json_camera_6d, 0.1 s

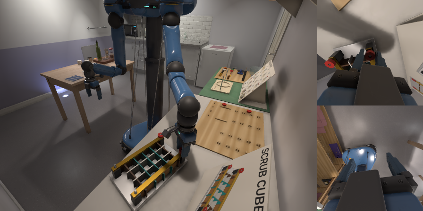R -477 -70 1089, -1 85 52, -90 -24 37, 94. L 102 193 629, -1 85 53, 30 51 -81, 36. Base. Camera 1400, 1 -85 -53
{"right": {"position": [-0.477, -0.070, 1.089], "rotation": [-0.441, 0.466, -0.767, -0.898, -0.241, 0.369], "gripper": 0.094}, "left": {"position": [0.102, 0.193, 0.629], "rotation": [0.953, -0.149, 0.264, 0.303, 0.507, -0.807], "gripper": 0.036}, "base": [0.000, 0.000, 0.000]}

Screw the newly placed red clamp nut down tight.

{"right": {"position": [-0.477, -0.070, 1.089], "rotation": [-0.441, 0.466, -0.767, -0.898, -0.241, 0.369], "gripper": 0.094}, "left": {"position": [0.102, 0.194, 0.629], "rotation": [0.955, -0.145, 0.258, 0.296, 0.508, -0.809], "gripper": 0.000}, "base": [0.000, 0.000, 0.000]}
